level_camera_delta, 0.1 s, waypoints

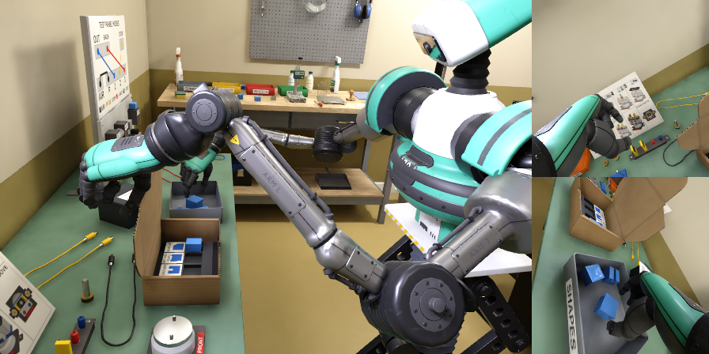R -188 511 1091, -20 98 2, -52 -8 -85, 35, tips 15 12 124, 15 81 125, 6 44 74, -10 40 66, -22 39 60. L -207 262 498, -27 95 17, 96 26 8, 17, tips 15 -25 124, 15 -69 125, 6 -44 74, -10 -40 66, -21 -39 60. Base. Camera 570, 2 38 92, 100 -6 0

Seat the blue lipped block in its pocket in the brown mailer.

R502526498500500500500t501500500i500500500m500500500r500500500l500500500 L500500500500500500499t500500500i500500500m500500500r500500500l500500499 B500500500
